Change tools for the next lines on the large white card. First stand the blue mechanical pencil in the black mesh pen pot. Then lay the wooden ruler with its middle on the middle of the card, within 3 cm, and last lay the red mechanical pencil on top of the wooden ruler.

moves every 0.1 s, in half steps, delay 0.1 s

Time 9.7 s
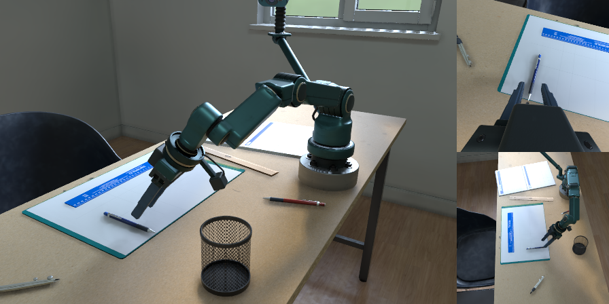C522 R458598415447582520536500593036

R491546505
R490544503500500502500
R492536503
R496524502
R498512500
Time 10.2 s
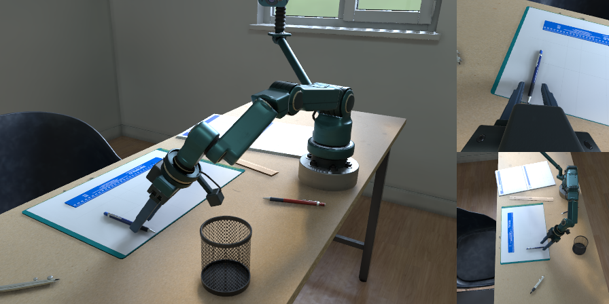C522 R457606416446582521536500593036

hold
hold
R500500500500500500464
hold
hold
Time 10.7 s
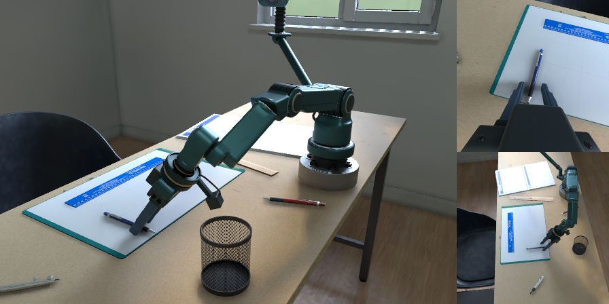C522 R457607416446582521536500593009

hold
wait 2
R500486500
R502472500498502498500
R511454493490508495500
R521444486481514492500
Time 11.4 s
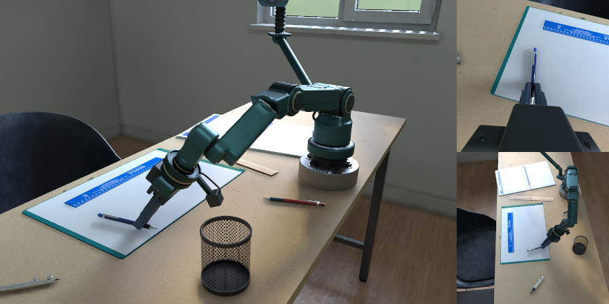C522 R457604416447582520536501593008

R532444479473520489500
R536448475469522487500
R541456472467522485500
R545458470465522483500
R547460466465522483500
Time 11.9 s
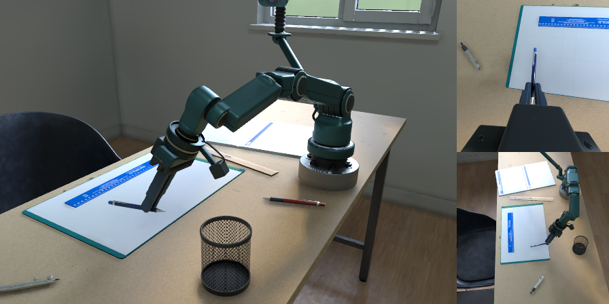C522 R464593411456590509550516585008

R549458466466522481500
R549458464466522481500
R549456464466522481500
R550454462466522479500
R550452462466520479500
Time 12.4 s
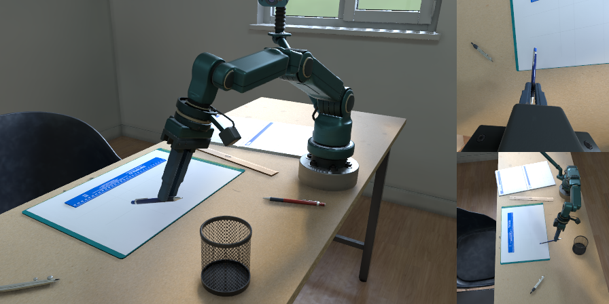C522 R475583403469595491567528569008

R548446460466520479500
R548444460466520479500
R546438458466520479500
R546438458466520479500
R544438460466518479500
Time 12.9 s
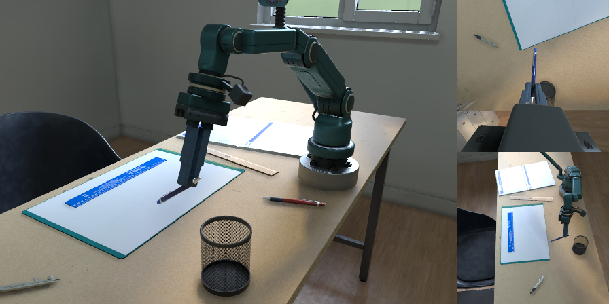C522 R485571394481593470581532549008

R542442460466518479500
R540448461468518477500
R536454461468518473500
R534464461471518471500
R530472463473518471500
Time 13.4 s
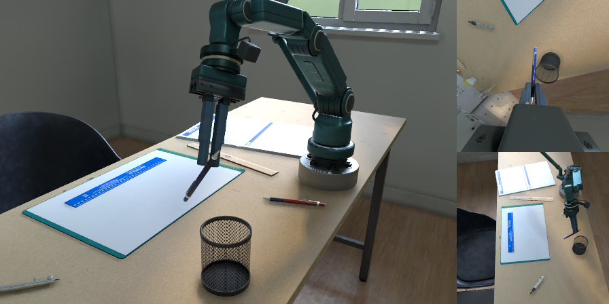C522 R494559385491586449592527529008

R525480464475518470500
R521488468477518470500
R517494471479516470500
R512498477482516474500
R508502483486512479500
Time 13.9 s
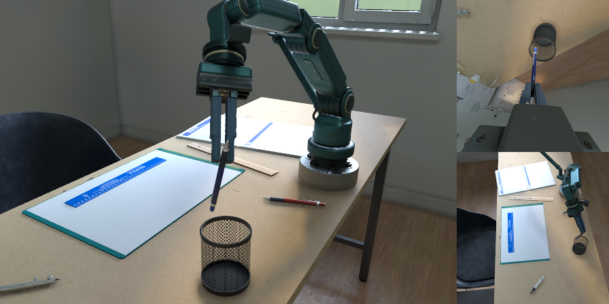C522 R499556378502576435599509513008

R505506486489510485500
R503506492493506489500
hold
hold
hold
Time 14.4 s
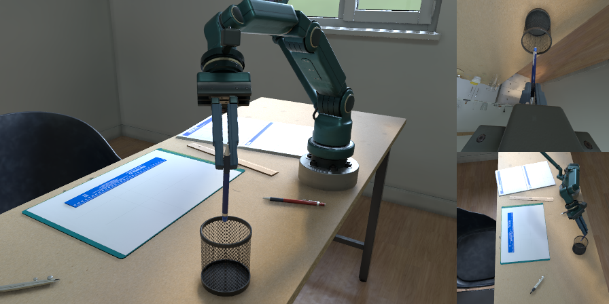C522 R500556376505571430600500506008

R500516502
R500536502
R499562506
R501578506
R501584508
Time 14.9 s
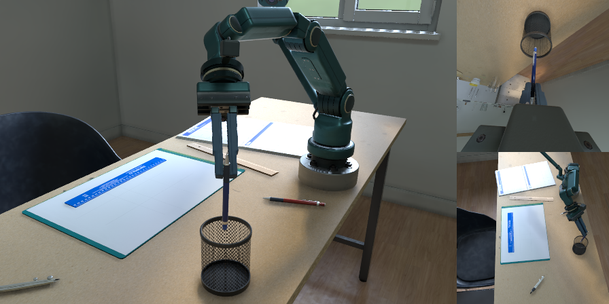C522 R500563376505571429600500507008

R501580508
R501570506
R499556506
R500542504
R500528504500500500519
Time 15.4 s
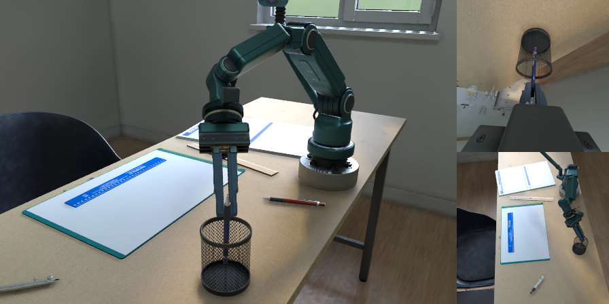C522 R500579378505571430600500506008

R500518502
hold
R500502500
hold
hold
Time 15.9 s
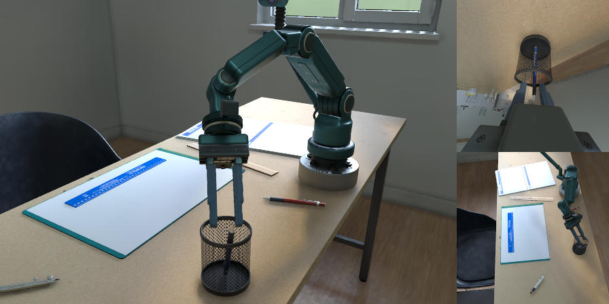C522 R500582378505571430600500506027

hold
R496482524501498508500
R489466551503494514529
R482466587506492527500
R480480607509488535500
